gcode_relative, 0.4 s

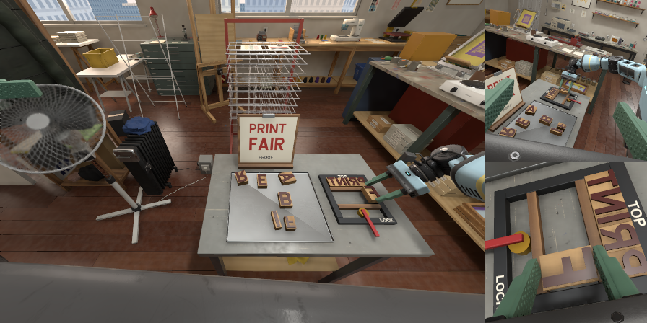R 489 -454 51, -4 66 -75, 100 6 0, 58. L 275 291 456, 36 -93 -7, -93 -36 -1, 110. Base. Camera 124 5 543, 71 4 -71, 6 -100 0

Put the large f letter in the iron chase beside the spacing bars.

T1 G91 G1 X-0.4 Y-1.1 Z-9.5 A0.0 B0.0 C0.0 S49.6
